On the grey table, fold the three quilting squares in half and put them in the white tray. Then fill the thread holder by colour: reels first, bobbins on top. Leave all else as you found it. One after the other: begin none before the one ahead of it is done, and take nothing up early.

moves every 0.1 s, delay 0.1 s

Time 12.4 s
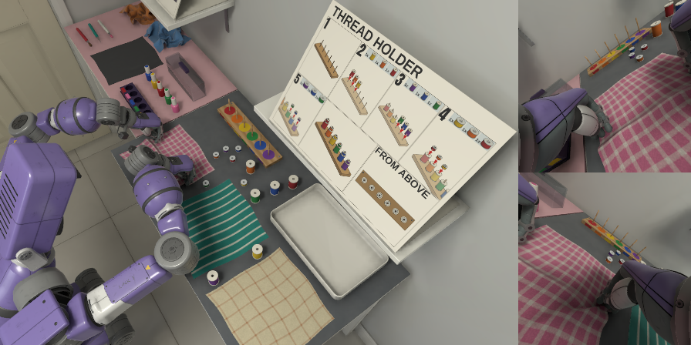C556 R439768426501600500581499559000t512557620i521549625m502550625r488547622e451728343 L410768466500600500419500442000t514434614i521454622m504454622r488451622e317741452

Lt499520511i501492502m500494503
Li501492502
Li501494501m499495502
Lt498522509i502495500m499496502
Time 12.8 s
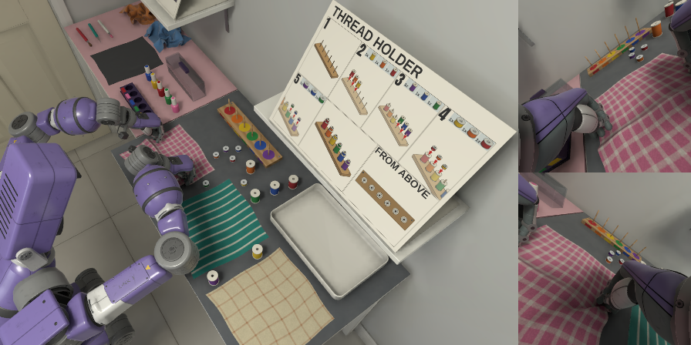C556 R439768426501600500581499559000t512557620i521549625m502550625r488547622e451728343 L410768466500600500419500442000t514434616i523450622m504453623r488449622e317741452

Lt497521509
Lt497520507m499497501
Lt497516506
Li502497501
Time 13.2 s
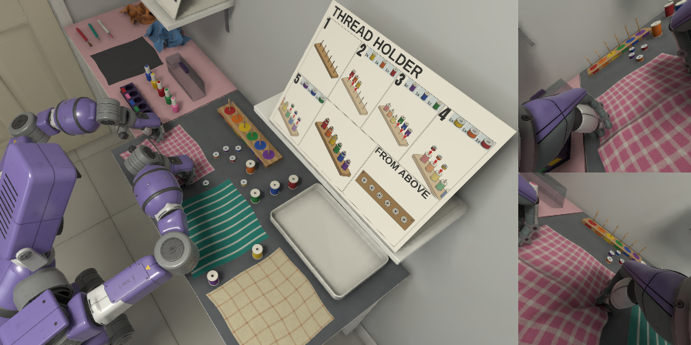C556 R439768426501600500581499559000t512557620i521549625m502550625r488547622e451728343 L410768466500600500419500442000t514439619i524449621m503453623r488449622e317741452

Lt497515505
Lt497515504
Lt496514505i501497501m500496502
hold
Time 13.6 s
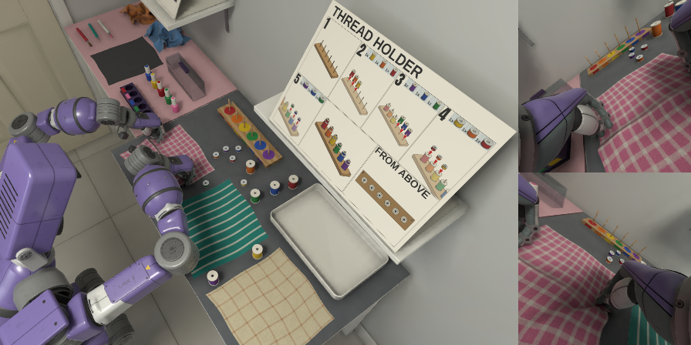C556 R439768426501600500581499559000t512557620i521549625m502550625r488547622e451728343 L410768466500600500419500442000t514442620i525448621m503453622r488449622e317741452

Lt496513504i501497501
hold
Li501497501
Lt495513504
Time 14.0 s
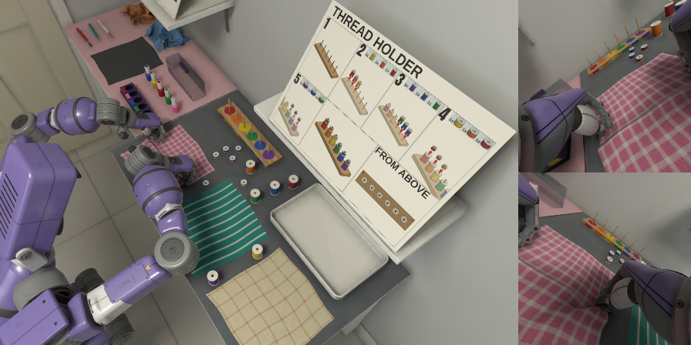C556 R439768426501600500581499559000t512557620i521549625m502550625r488547622e451728343 L410768466500600500419500442000t515442620i525448621m504453622r488449622e317741452

hold
Lt495513505i502497502
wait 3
Lt494511503
Lt494511503
Li501498500
Rt506521488i497480490m503491495 L500499500t494512503m499496502
R500498500t505509495i498490495m503495497r499503500 L500497500t494515504i501499499m499494502r500498500
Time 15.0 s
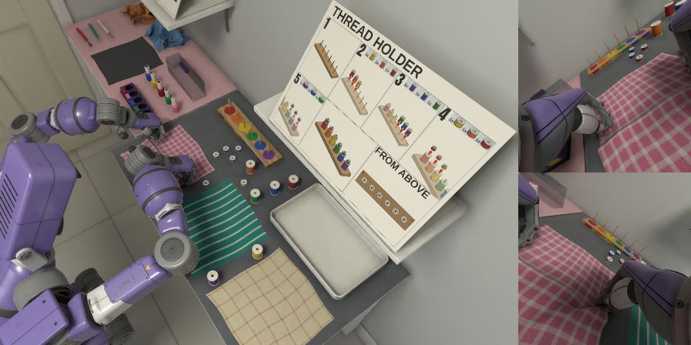C556 R439768426501600500581499559000t512557620i521549625m502550625r488547622e451728343 L410768466500600500419500442000t515444622i527447622m504453622r488449622e317741452

R500495500t503493502i499500500m502499499r500505500 L499494499t494518505i501497501m499492503r500496500
R499492501500499500500t502480504i500509501m501509501r500509500 L499492498500499500500t494522505i501494501m498488502r500492500
R499491501t502483505i500505501m501503500r500505500 L498491498t494517503i500496501m499491502r500496500
R500492500500499500500t502478506i500508500m500508501r500508500 L498491498500499500500t495517502i499494501m499490501r500495500
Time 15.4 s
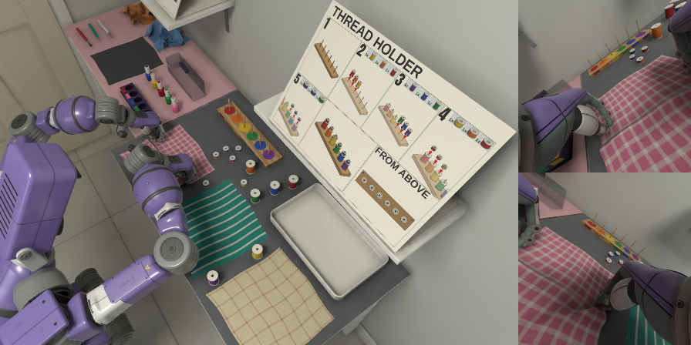C556 R439766426501600500581499559000t513556619i521550625m503552625r488552622e451727343 L409766466500600500419500441000t513455625i528443622m503448624r488445622e317740452

R500493500t501481506i500507501m500505501r500503500 L498491499501499500500t500504500i498500501m500498501r500499500
R500494500t501476506i500513501m500509501r500507500 L499493499t502506499i498495501m501494500r500494500
R500496500500499500500t501479506i501510504m500506502r500501500 L500496499t503501499i498499501m501498500r500497500
R500498500t500474506i502516504m499511502r500506500 Lt503506499i498494501m501493500r500492500
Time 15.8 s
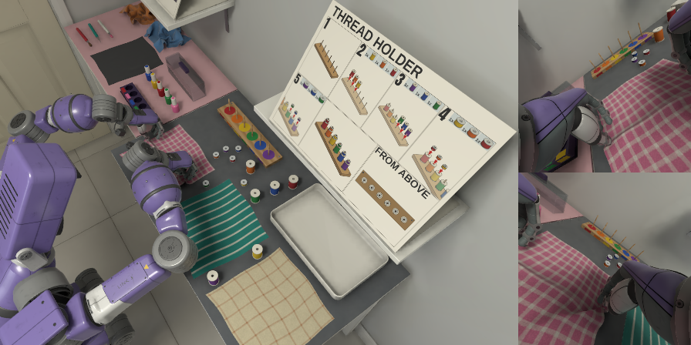C556 R438763426501600500580499560000t513554618i521549622m503554623r488559622e451725343 L409762465500600501420501440014t510468626i526439624m502439625r488440622e317739452

R500499500501500500500t500477506i502514505m500508503r500501500 Lt502501500i498498501m501498501r500498500
Rt499471505i503517504m500511502r500506500 Lt502506500i498494501m501494501r500494500
Rt500490501i500506501m501503500r500501500 L500500500500499499500t501502499i498498500m500498500r500498500
Rt501492501i499507500m501506500r500505500 Lt501507499i498493500m500493500r500493500
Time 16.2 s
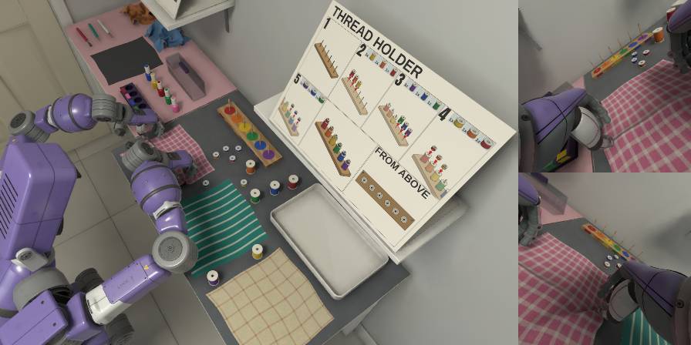C556 R438762426501600501580499560016t513532623i524563627m503563626r487564622e451725343 L409762465500600501420501440024t513473626i523434625m504434625r488434622e317738452

Rt501497501i498503499m501504500r500503500 Lt501501499i499499500m500499500r500499500
Rt501493501i499507499m500508500r500508500 Lt501505500i500495500m500495500r500495500
R500501500t501497500i499503499m500503500r500503500 Lt501503500i500497500m500497500r500497500
R500501500500500499500t501493501i500507500m500507500r500507500 Lt501508500i499492500m500492500r500492500
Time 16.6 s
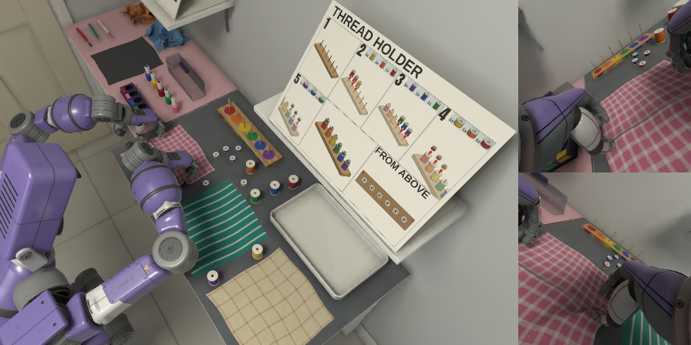C556 R438762426501600501580499560030t514524623i522569626m504569625r487569622e451725343 L409762465501600501420502440033t514477625i522429625m504429625r488429622e317739452

Rt501497501i499503500m500503500r500503500 L500501500t501502500i499498501m500498500r500497500
R500500500t501493501i499507500m500508500r500508500 Lt500506500i499494501m500494500r500494500
Rt500498500i499502499m500503500r500503500 Lt500502500i500498500m500498500r500498500
R500501500t500493500i500507500m500507500r500507500 Lt500508500i500493500m500493500r500493500
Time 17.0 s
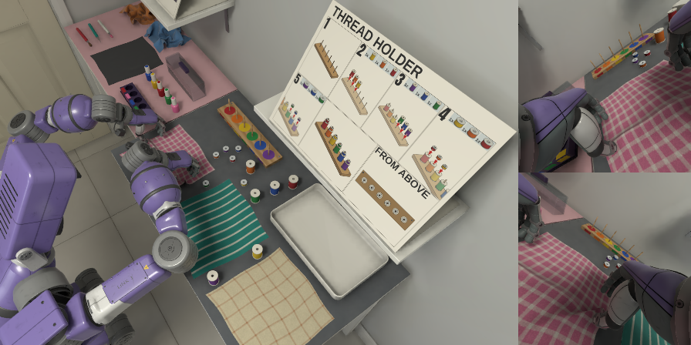C556 R439762426501600501580498560042t515518624i521575626m504576625r487576622e451725343 L409762465501600501420502439045t515483625i521423626m504423625r487423622e317739452

Rt500498500i500502500m500502500r500502500 L500501500t500502500i500498500m500499500r500498500
R500501500t500493500i500507500m500506500r500506500 Lt500506500i500494500m500494500r500494500
Rt500497500i500502500m500502500r500502500 Lt500503500i500498500m500497500r500497500
R500501500t500493500i500507500m500507500r500507500 Lt500508500i500493500m500492500r500492500
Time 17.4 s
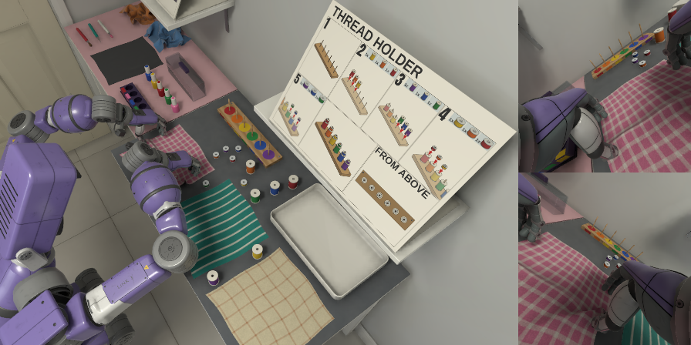C556 R439763426501600501580498560053t515513624i521581626m504581625r487582622e451725343 L409763465501600501420502440056t515488625i521418626m504418625r487417622e317739452

Rt500497500i500502500m500502500r500503500 L500501500t500503500i500497500m500497500r500497500
R500501500t500493500i500507500m500507500r500507500 Lt500507500i500493500m500493500r500493500
R500501500t500489500i500511500m500511500r500510500 L500501500t500511500i500489500m500490500r500490500
Rt500485500i500515500m500515500r500515500 Lt500515499i500485499m501485500r500486500
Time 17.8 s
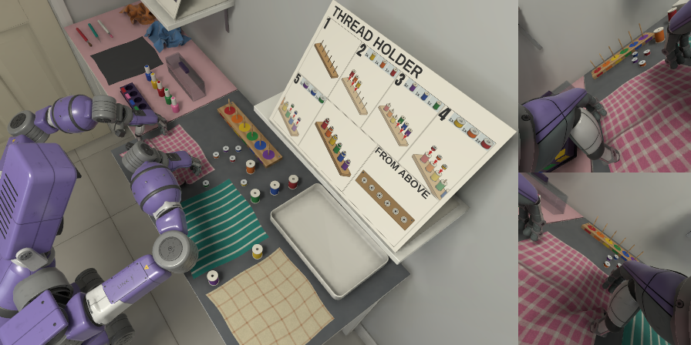C556 R439763426501600501580498560065t515507624i521587626m504587625r487588622e451725343 L409763465501600501420502440069t515495625i521411626m503411626r487410622e317739452

Rt500486499m500514500 Lt501512498i500489498m501487499
Ri500507499r500509499 Li500494499r500493499
Lt500503499
Lm500499500
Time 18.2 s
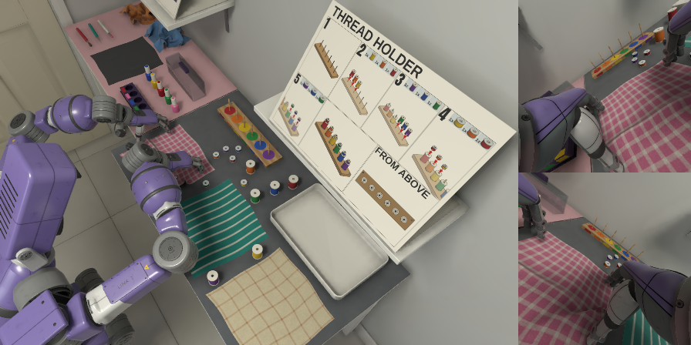C556 R439763426501600501580498560096t515490624i521603625m504604626r487603622e451725343 L409763465501600501420502440096t515510623i521396624m504395625r487396622e317739452

Ri500502499 Lr500499500
hold
hold
hold
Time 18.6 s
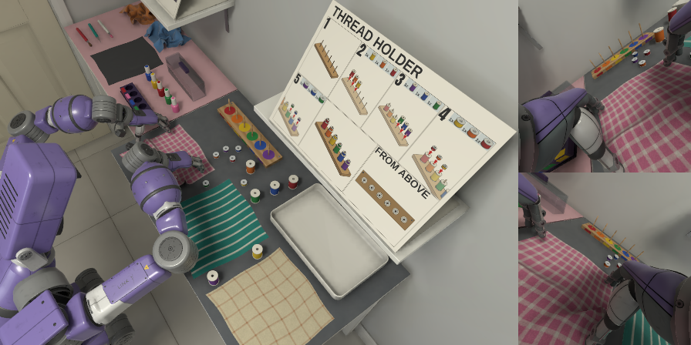C556 R439763426501600501580498560096t515489623i521601626m504605626r487606621e451725343 L409763465501600501420502439096t515512623i521395624m504394625r487394621e317739452

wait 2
Rt500499500i500505499m500501500r500501500
L500501500i500499500r500499500
R500501500
hold
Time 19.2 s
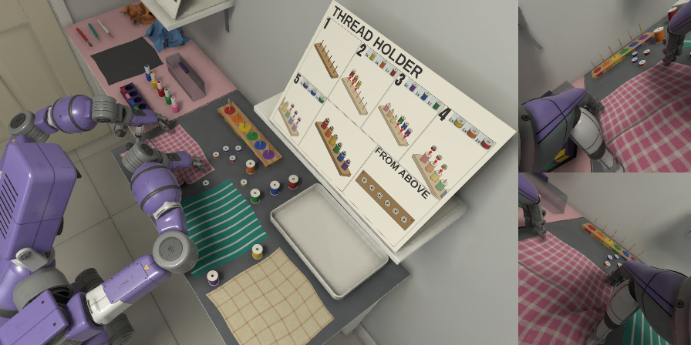C556 R439763426501600501580498560096t515488623i521604625m504606626r487607621e451725343 L409763465501600501420502440096t515512623i521394624m504394625r487394621e317739452

Ri500501500
hold
hold
hold
hold
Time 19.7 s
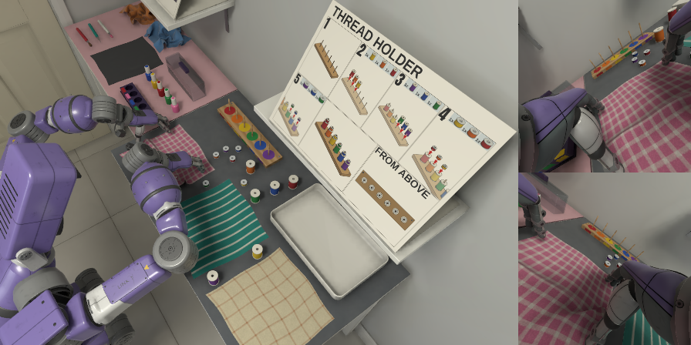C556 R439763426501600501580498560096t515488623i521606624m504606626r487607621e451726343 L409763465501600501420502439096t515512623i521395625m504394625r487393621e317739452

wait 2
R500501500 L500502500
R500503500 L500503500
R500505500 L500505500
R500506500 L500505500
R500506500 L499506500
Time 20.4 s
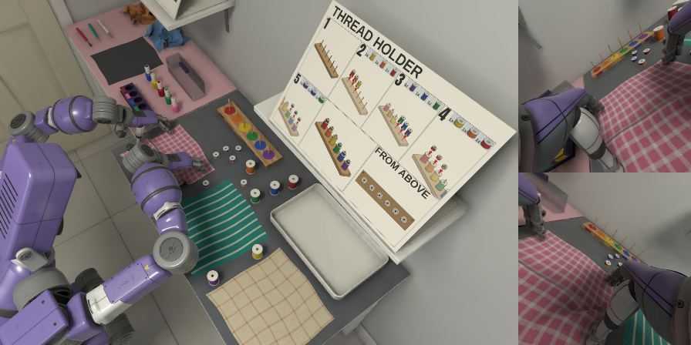C556 R439764426501600501580498560096t515488623i521606624m504606626r487607621e451726343 L409764465501600501420502440096t515512623i521395625m504394625r487393621e317740452

R500506500 L499506500
R500505500 L500505500
R500504500 L501504500
R500503500 L501503500
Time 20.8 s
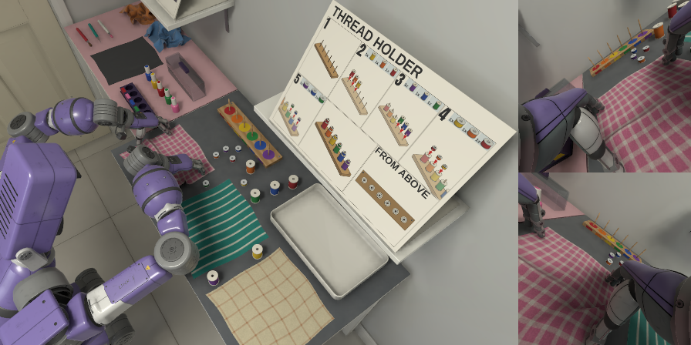C556 R439767426501600501580498560096t515488623i521606624m504606626r487607621e452727343 L408767465501600501420502439096t515512623i521395625m504394625r487393621e316740452

R500502500 L500503500
R500502500 L500502500
L500502500
R500502500
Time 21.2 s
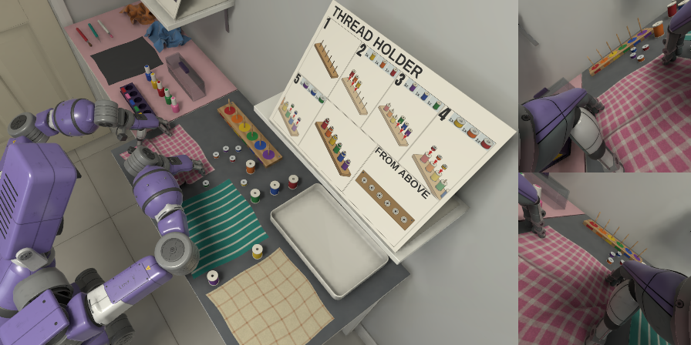C556 R439768426502600501580498560096t515488623i521606624m504606626r487607621e452728343 L409768465501600501420502440096t515512623i521395625m504394625r487393621e316741452

Rm501501500 L500501500
Rt501500500
hold
Lt500501500
Lt501501500
Rt501500500
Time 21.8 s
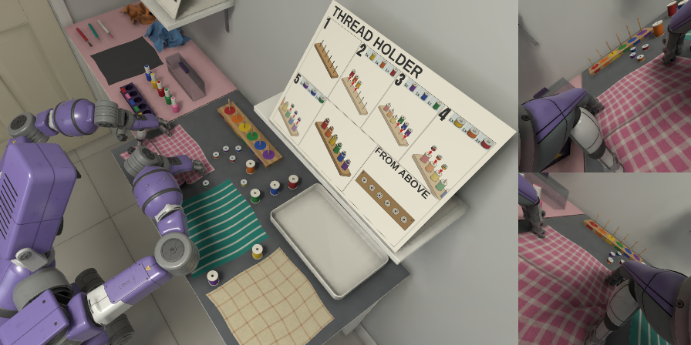C556 R439768426502600501580498560096t515488623i521606624m504606625r487607621e452728343 L409768465501600501420502440096t515512623i521395625m504394625r487393621e316741452

hold
Rt501502501i500498501m500498500r500497500 Lt500498500i500501500m500501500r500504500
Rt501503501m500498499 Lt500493502i500504501m500503500r500508500
Lt500485504i500509502m500507501r500508500
Rt501504501m500498500 Lt500488503i500505501r500507500
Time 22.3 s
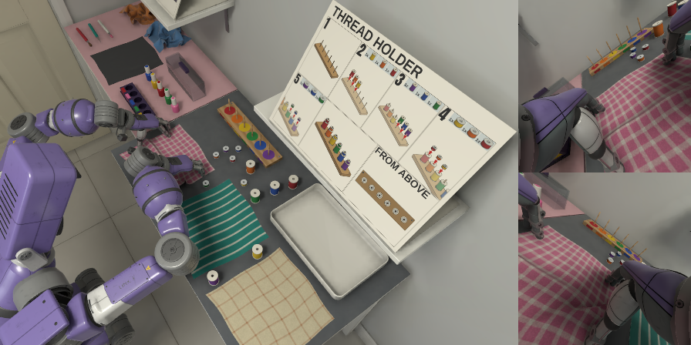C556 R439768426502600501580498560096t515488623i521604625m504605625r487604621e452728343 L409768465501600501420502440096t515510624i521401626m504396625r487399621e316741452

Lt500494502i500500499
Rt500505502i500497501m500496501r500498500 Lt500494501i500499499m500502500
Rt500505502m500495501 Lt500494501
Rt500507501i500495500m500494500r500496500 Lt500487502i500502500m500503500
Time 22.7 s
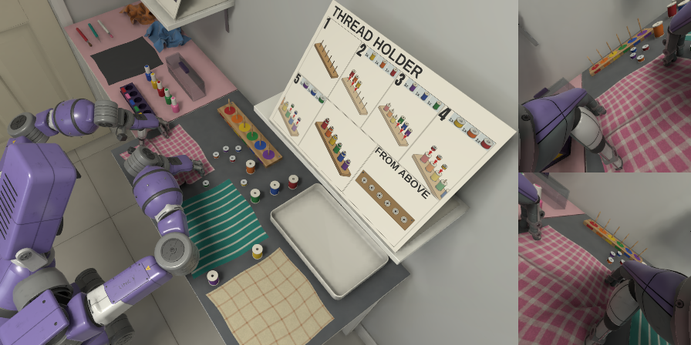C556 R438768426501600501580498560096t515489624i521603625m504604625r487603621e452728343 L409768465501600501420502439083t515503626i521407628m504401626r487404621e316741452

Rt500512503i500496501m500497501r500495500 Lt501476502i500508500m500506500
Rt500527503i500489502m500493501 Li500508500m500506500
Rt501536502i500484503m500490501r500496500 Li500504499r500501500
Rt501539499i499483502m500489500 Lt501478498i500506498m500505500r500502500
